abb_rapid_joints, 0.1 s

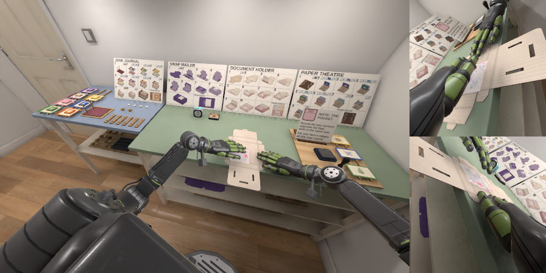R joints 62 29 -77 67 117 -40 -65, 570 -42 755, 11 31 -94, 27 90 33, 29, tips 56 104 74, 27 143 97, 4 153 101, -17 144 98, -40 123 85. L joints 15 27 -9 108 56 -68 -26, 495 173 794, 21 -20 -96, -68 67 -29, 29, tips 55 -104 75, 27 -143 97, 4 -154 102, -17 -145 98, -40 -123 85. Torso joints 344. Base. Head 31 42. Camera 92 44 1319, 64 38 -67, 52 -86 0
T_ROB_R: MoveAbsJ [61.5,29.4,-76.9,66.6,117.1,-39.8,-64.8], vmax, fine, tool0;
T_ROB_R: g_MoveTo 29.3;
T_ROB_R: Set_thumb [55.6,104.0,74.3];
T_ROB_R: Set_index [26.8,143.4,97.4];
T_ROB_R: Set_middle [4.4,153.3,101.4];
T_ROB_R: Set_ring [-17.3,144.4,98.2];
T_ROB_R: Set_little [-40.2,123.2,85.2];
T_ROB_L: MoveAbsJ [15.1,27.5,-8.5,108.2,55.6,-67.6,-26.0], vmax, fine, tool0;
T_ROB_L: g_MoveTo 29.3;
T_ROB_L: Set_thumb [55.2,-104.0,74.6];
T_ROB_L: Set_index [26.7,-143.1,96.6];
T_ROB_L: Set_middle [4.2,-153.5,102.1];
T_ROB_L: Set_ring [-17.4,-144.6,97.7];
T_ROB_L: Set_little [-39.6,-122.5,85.0];
Set_torso [343.6];
Set_base [0.0,0.0,0.0];
Set_head [31.2,42.0];

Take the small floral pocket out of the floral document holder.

T_ROB_R: MoveAbsJ [61.3,31.3,-76.1,64.7,117.4,-42.8,-66.0], vmax, fine, tool0;
T_ROB_R: g_MoveTo 14.4;
T_ROB_R: Set_thumb [55.6,104.4,74.5];
T_ROB_R: Set_index [25.8,137.4,103.4];
T_ROB_R: Set_middle [3.4,144.3,110.4];
T_ROB_R: Set_ring [-17.7,142.3,100.4];
T_ROB_R: Set_little [-39.5,122.9,85.7];
T_ROB_L: MoveAbsJ [17.2,24.5,-11.8,107.9,51.5,-67.6,-23.6], vmax, fine, tool0;
T_ROB_L: g_MoveTo 29.0;
T_ROB_L: Set_thumb [55.4,-104.3,74.8];
T_ROB_L: Set_index [26.7,-142.4,97.2];
T_ROB_L: Set_middle [4.1,-153.3,102.3];
T_ROB_L: Set_little [-39.5,-122.9,85.7];
